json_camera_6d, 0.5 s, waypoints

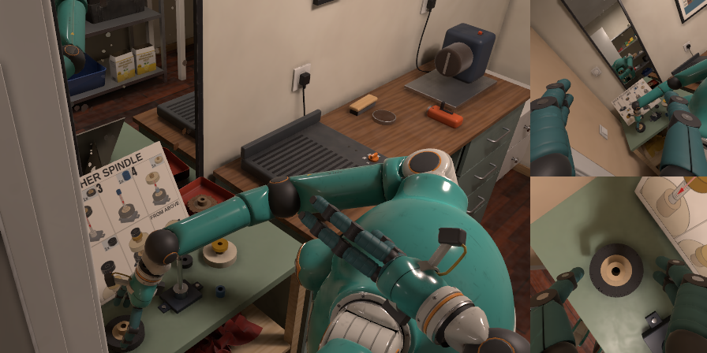R -317 325 1282, -45 77 45, -24 -59 77, 100, tips 0 -59 145, 12 59 147, -12 58 146. L 106 64 718, -53 -52 67, 64 28 72, 126, tips 0 75 145, 12 -74 147, -12 -74 147. Base. Camera 1085, 6 -80 -59
{"right": {"position": [-0.317, 0.325, 1.282], "rotation": [-0.860, -0.240, -0.450, -0.237, -0.593, 0.770], "gripper": 0.100, "thumb": [0.000, -0.059, 0.145], "index": [0.012, 0.059, 0.147], "middle": [-0.012, 0.058, 0.146]}, "left": {"position": [0.106, 0.064, 0.718], "rotation": [0.559, -0.808, -0.187, 0.639, 0.277, 0.717], "gripper": 0.126, "thumb": [0.000, 0.075, 0.145], "index": [0.012, -0.074, 0.147], "middle": [-0.012, -0.074, 0.147]}, "base": [0.000, 0.000, 0.000]}

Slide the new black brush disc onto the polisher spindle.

{"right": {"position": [-0.317, 0.347, 1.298], "rotation": [-0.860, -0.238, -0.452, -0.239, -0.593, 0.769], "gripper": 0.088, "thumb": [0.000, -0.054, 0.145], "index": [0.012, 0.052, 0.147], "middle": [-0.012, 0.049, 0.146]}, "left": {"position": [0.106, 0.064, 0.718], "rotation": [0.559, -0.808, -0.187, 0.639, 0.277, 0.717], "gripper": 0.126, "thumb": [0.000, 0.075, 0.145], "index": [0.012, -0.074, 0.147], "middle": [-0.012, -0.074, 0.147]}, "base": [0.000, 0.000, 0.000]}
